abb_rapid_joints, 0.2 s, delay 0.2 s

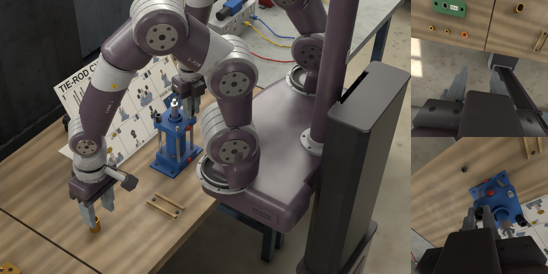R joints -13 28 38 102 0 13 -149, 380 -117 183, 0 0 -100, 31 95 0, 16. L joints 45 2 34 118 0 25 -45, 255 385 302, 0 0 -100, 0 -100 0, 46. Torso joints 885. Base. Camera -432 974 1321, 42 -60 -67, -82 -57 0
T_ROB_R: MoveAbsJ [-12.7,28.0,37.5,101.5,-0.5,13.2,-148.5], vmax, fine, tool0;
T_ROB_R: g_MoveTo 16.0;
T_ROB_L: MoveAbsJ [45.2,1.5,34.5,118.2,0.1,25.5,-45.4], vmax, fine, tool0;
T_ROB_L: g_MoveTo 46.0;
Set_torso [884.9];
Set_base [0.0,0.0,0.0];

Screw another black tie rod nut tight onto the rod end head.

T_ROB_R: MoveAbsJ [-12.7,27.4,37.3,101.9,-0.3,13.8,-148.7], vmax, fine, tool0;
T_ROB_R: g_MoveTo 0.0;
T_ROB_L: MoveAbsJ [45.2,1.5,34.4,118.2,0.1,25.5,-45.4], vmax, fine, tool0;
Set_base [-0.1,-0.2,0.0];
